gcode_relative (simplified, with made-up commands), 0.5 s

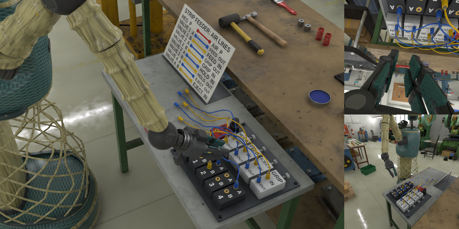R 738 -571 993, 80 16 -58, -11 99 11, 23. Base. Camera 431 -1490 2052, 12 72 -69, 99 -16 0

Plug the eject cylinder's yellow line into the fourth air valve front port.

G91 G1 X-17.4 Y89.6 Z19.9 A2.0 B15.9 C-12.0 S22.6
M100 (base) -0.2 0.0 0.0
